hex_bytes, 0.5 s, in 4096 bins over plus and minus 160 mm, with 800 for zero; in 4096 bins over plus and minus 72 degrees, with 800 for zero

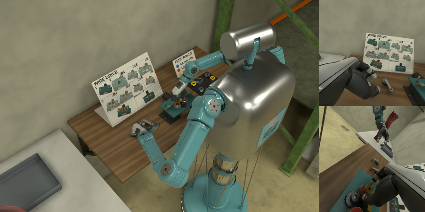R 109 1349 1294, 0 100 0, -80 -1 -60, 17, tips 15 24 125, 16 69 125, 7 43 74. L -76 1304 1057, 34 67 66, 89 0 -46, 22, tips 15 -29 125, 24 -66 126, 6 -65 126. Base. Camera 1461, 0 73 68, 100 0 0

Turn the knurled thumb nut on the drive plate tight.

8067F680D80A7FF807E9A7FF85C8008017BE801800800800800800800800800800C4C800800800800800800800800800800800800
